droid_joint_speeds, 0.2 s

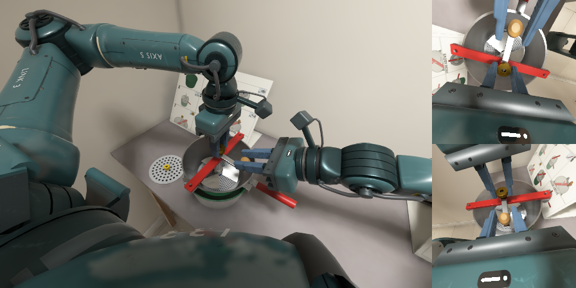R joints 97 34 -104 126 -110 17 20, 341 91 192, 7 88 -47, 100 -7 1, 31. L joints 111 48 -97 126 -74 89 161, 348 159 193, 1 0 -100, -99 10 -1, 29. Torso joints 428. Base. Camera 101 38 479, 63 33 -70, 47 -88 0

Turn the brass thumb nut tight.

[0.00, 0.00, -0.01, -0.01, 0.01, -0.01, -0.01, 0.72, -0.19, -0.01, 0.14, -0.01, -0.09, 0.09, -1.94, 1.00, 0.001, 0.000, 0.000, 0.00]
